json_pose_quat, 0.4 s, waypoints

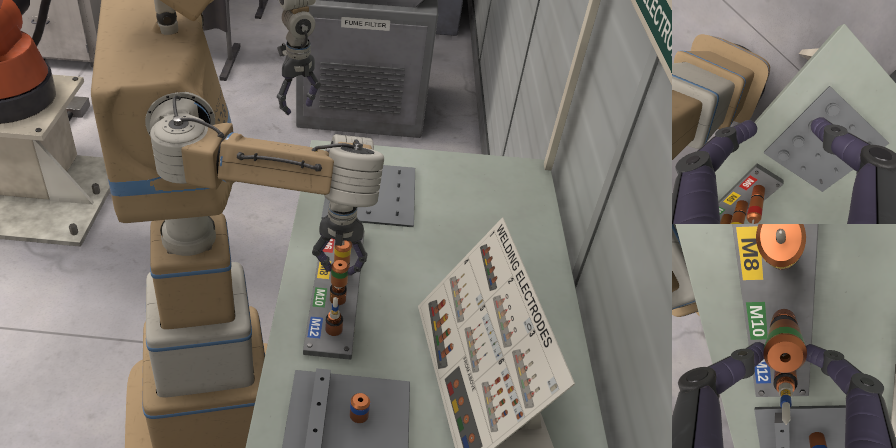R 325 -203 119, 0 0 -100, 94 -34 0, 31, tips 0 -23 146, 0 25 146. L 309 299 221, 0 0 -100, 89 45 0, 49, tips 0 33 146, 0 -33 147. Base. Camera 69 -1307 1245, 16 73 -66, 98 -18 4
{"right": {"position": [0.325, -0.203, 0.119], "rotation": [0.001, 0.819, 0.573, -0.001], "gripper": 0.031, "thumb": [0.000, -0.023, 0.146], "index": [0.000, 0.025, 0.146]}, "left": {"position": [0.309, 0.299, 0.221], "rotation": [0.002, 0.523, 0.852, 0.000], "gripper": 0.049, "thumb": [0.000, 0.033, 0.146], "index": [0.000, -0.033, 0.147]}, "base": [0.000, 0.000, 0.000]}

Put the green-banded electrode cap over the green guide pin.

{"right": {"position": [0.325, -0.204, 0.112], "gripper": 0.016, "thumb": [0.000, -0.006, 0.140], "index": [0.000, -0.001, 0.136]}, "left": {"rotation": [0.001, 0.523, 0.852, 0.001], "gripper": 0.050}}
